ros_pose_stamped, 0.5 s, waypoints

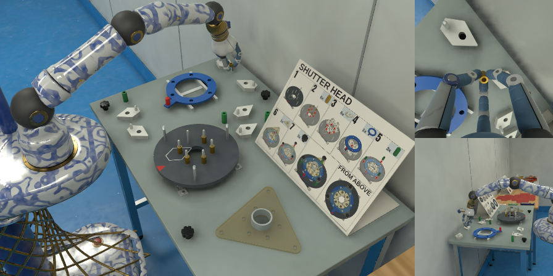R 717 266 69, 29 13 -95, 50 -87 4, 10, tips 0 -13 146, 10 6 146, -12 7 146. Base. Camera 278 -1025 994, 18 70 -69, 96 -29 -4
pose: {position: {x: 0.7170, y: 0.2660, z: 0.0693}, orientation: {x: -0.953, y: -0.257, z: -0.160, w: 0.024}}
gripper: {position: 0.0097}
thumb: {thumb_x: 0.0000, thumb_y: -0.0130, thumb_z: 0.1461}
index: {index_x: 0.0100, index_y: 0.0065, index_z: 0.1461}
middle: {middle_x: -0.0119, middle_y: 0.0065, middle_z: 0.1459}
base: {forward: 0.0000, left: 0.0000, turn_left: 0.000}

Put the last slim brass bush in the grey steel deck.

pose: {position: {x: 0.6055, y: 0.1252, z: 0.1257}, orientation: {x: -0.921, y: -0.369, z: -0.126, w: 0.021}}
gripper: {position: 0.0000}
thumb: {thumb_x: 0.0000, thumb_y: -0.0047, thumb_z: 0.1421}
index: {index_x: 0.0009, index_y: -0.0005, index_z: 0.1411}
middle: {middle_x: -0.0024, middle_y: 0.0013, middle_z: 0.1402}
base: {forward: 0.0000, left: -0.0001, turn_left: 0.000}
